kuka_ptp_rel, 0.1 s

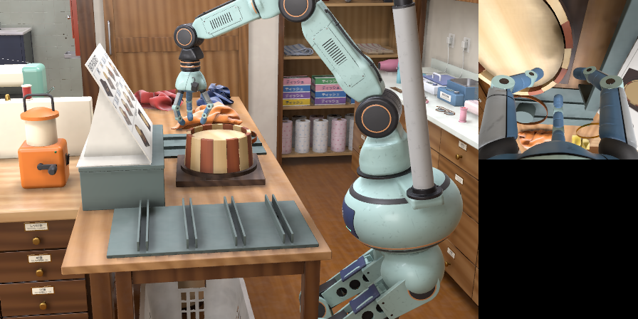R joints 19 21 82 5 67 -2, 494 -166 165, -1 2 -100, 95 -32 -1, 55, tips 0 -35 146, 31 18 146, -31 18 146. Torso joints 180. Base. Camera 366 1737 633, -1 -95 -30, -100 1 0

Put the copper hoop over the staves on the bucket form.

GRIP(54.7)
